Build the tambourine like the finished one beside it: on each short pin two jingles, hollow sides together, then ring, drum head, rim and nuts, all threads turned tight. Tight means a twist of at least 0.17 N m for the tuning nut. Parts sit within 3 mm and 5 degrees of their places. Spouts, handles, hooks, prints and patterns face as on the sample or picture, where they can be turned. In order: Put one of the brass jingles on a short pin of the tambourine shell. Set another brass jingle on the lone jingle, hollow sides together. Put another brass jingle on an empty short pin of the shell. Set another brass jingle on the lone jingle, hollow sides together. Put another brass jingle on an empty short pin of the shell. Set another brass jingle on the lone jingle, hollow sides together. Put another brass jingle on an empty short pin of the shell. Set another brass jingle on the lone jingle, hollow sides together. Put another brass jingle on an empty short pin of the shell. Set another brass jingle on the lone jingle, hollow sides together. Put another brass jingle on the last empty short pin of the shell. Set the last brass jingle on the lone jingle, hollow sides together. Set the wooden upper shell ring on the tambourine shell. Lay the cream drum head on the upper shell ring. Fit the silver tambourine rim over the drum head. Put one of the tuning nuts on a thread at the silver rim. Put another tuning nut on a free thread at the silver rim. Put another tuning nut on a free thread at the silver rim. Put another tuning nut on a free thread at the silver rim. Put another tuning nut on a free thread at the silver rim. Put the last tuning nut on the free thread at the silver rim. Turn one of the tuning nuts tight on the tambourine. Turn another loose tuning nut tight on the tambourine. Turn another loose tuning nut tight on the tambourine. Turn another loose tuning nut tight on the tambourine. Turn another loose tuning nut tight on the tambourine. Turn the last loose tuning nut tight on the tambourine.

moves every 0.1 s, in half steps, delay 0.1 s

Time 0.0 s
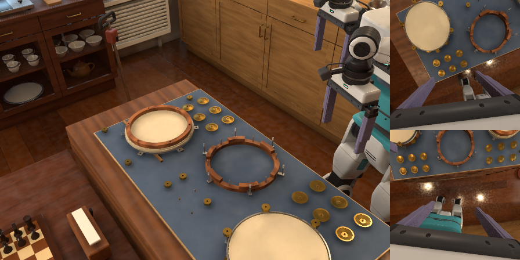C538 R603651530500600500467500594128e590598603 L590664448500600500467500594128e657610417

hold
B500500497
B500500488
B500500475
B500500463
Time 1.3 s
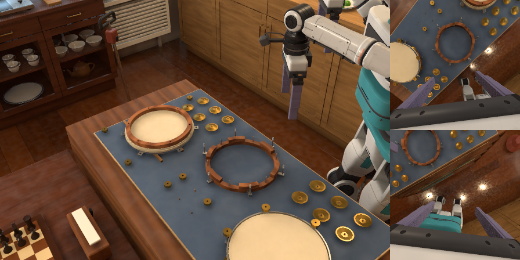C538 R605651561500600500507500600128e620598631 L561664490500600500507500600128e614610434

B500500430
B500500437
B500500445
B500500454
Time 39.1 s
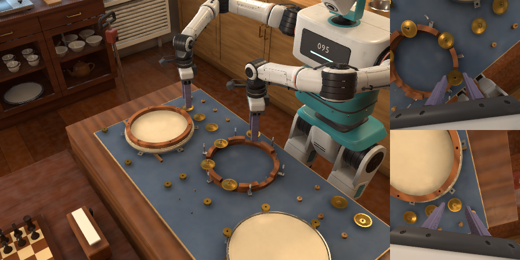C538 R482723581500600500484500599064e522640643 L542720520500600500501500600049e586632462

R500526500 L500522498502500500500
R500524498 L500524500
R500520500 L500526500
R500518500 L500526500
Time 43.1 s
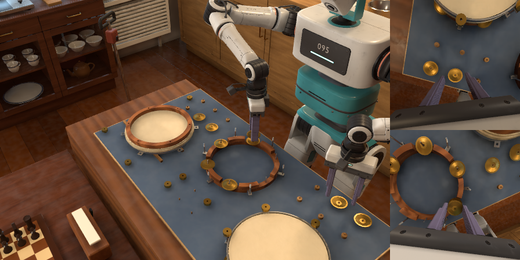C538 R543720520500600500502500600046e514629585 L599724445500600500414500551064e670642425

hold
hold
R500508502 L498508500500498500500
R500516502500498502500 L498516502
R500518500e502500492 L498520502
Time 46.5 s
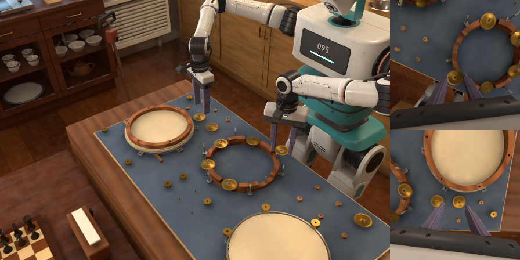C538 R495718562501600500453501588064e517636633 L561716493500600500406501535046e609627439

R498524502 L498522502
R500508500502500502500
hold
hold
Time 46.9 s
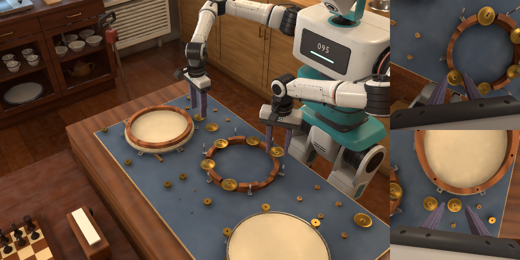C538 R493723564500600500451500587064e517638633 L559720495500600500406500535046e606629441

R500498498
hold
hold
hold
R500510498 L500506502
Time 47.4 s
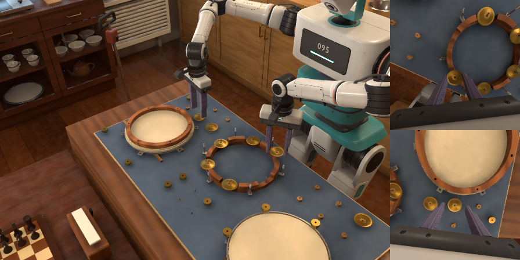C538 R493723564500600500451500587064e517638633 L559720495500600500406499535046e606629441

R500522498 L500514502
R502526500 L500522502
R500524500 L500526500500500498500
R500522500 L500528500
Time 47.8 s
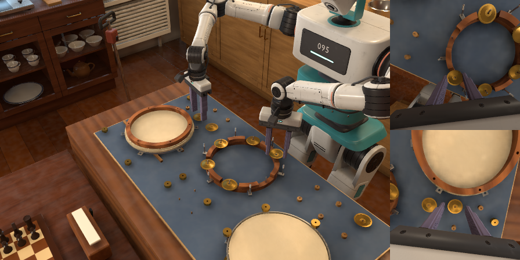C538 R494727563500600500451500587064e516640632 L559723495500600500406500535046e605630441

R500518500 L500526500
R500510500 L502516500
hold
L500500500
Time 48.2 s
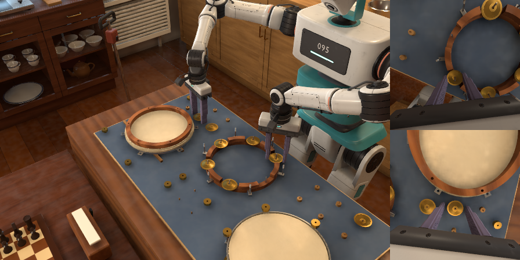C538 R494730563500600500451500587064e516641632 L559728495500600501406500535046e604633441

R500500500498500500480 L500500500498500500512
hold
hold
hold
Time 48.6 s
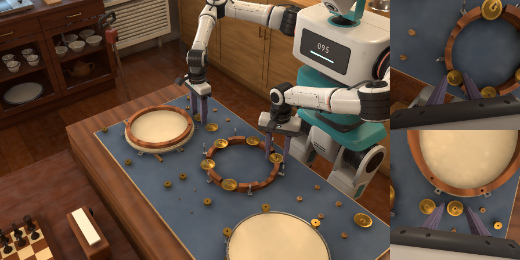C538 R494730563500600499451500587057e516641632 L559728495501600500406501535054e603633441

hold
hold
R500494500500500500494 L500496500
R500472500e503484503 L500474500
R503448497 L501452496
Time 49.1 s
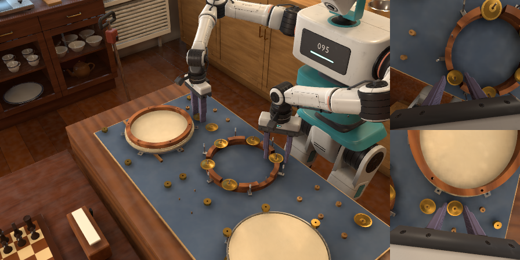C538 R494729563500600499451500587049e516641632 L560727495501600500406501535058e604633441

R519432482502494500500 L512440482502504500500
R535432463502490498500 L527442463500508500506
R552454444500484498500 L544464442500512500500e568480464
R565480431500480500500 L553488430500516500500
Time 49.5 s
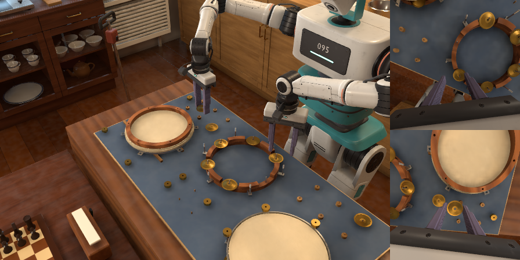C538 R499716558500600500446500584049e516636631 L563715490500600500408500539058e611628438

R570496426500478500500e484482437 L557500423500518500500
R572500426500478498500e485482431 L559502421500516498500
R570500426498478498500e488486427 L559502423498516498500
R570502426498478500500 L558500425498518500500
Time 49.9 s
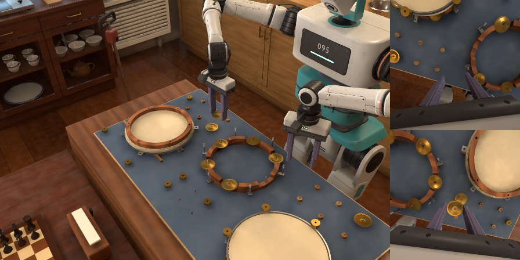C538 R514714542500600501433500574049e513632617 L576714473500600501413500550064e631628428

R570500428498480500500 L559500423498518500500
R570500426500480500500 L557500421500516500500
R570500426500478500500 L559500423500516498500
R570500426498478500500e512492410 L559500423498516498500
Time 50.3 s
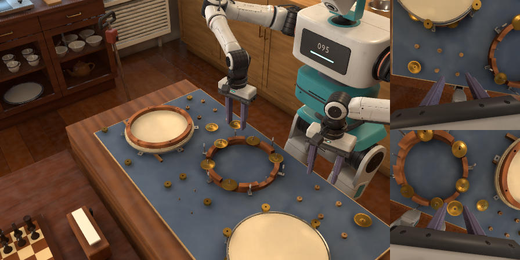C538 R529715526500600501422499563049e512630599 L589714457499600501421499561064e653634424

R570498426498478500500 L557500423498518500500
R568498427498478500500 L557500423498518500500
R570500428498478500500 L559500421498516498500
R568502427500480500500 L556504425498516498500
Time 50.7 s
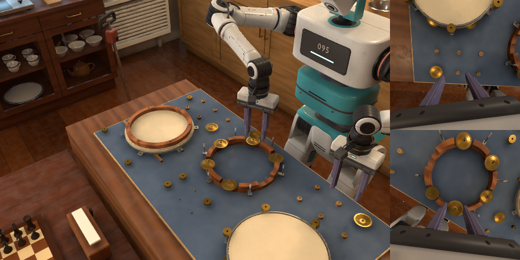C538 R545714510500600500413500549049e516629580 L602714440500600501429499571064e674642426

R565504431500480500500 L547520439498514500500
R557510437498482500500 L535536455498510500500
R536522461498488500500e522512458 L518540475500506500500
R516530485e508512481 L506536491
